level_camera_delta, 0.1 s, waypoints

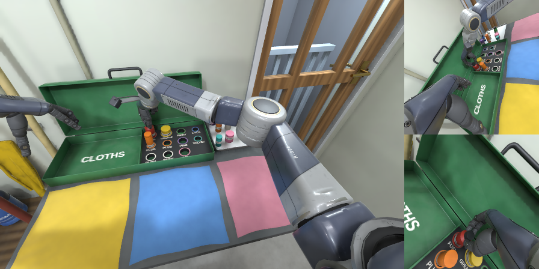R -211 413 520, 0 100 0, -53 0 85, 16, tips 17 32 124, 24 63 125, 7 62 125, -10 43 56, -22 42 51. L -385 297 313, 1 100 0, -55 0 -84, 96, tips 15 12 123, 21 -106 124, 4 -106 125, -13 -107 122, -28 -104 102. Base. Head -12 42. Camera 499, 0 67 74, 100 0 0

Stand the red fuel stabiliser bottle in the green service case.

R500504500500500499486t500517495i498492498m499493497r501499500l500500500 L501500500501499500500 B500499500 E500501
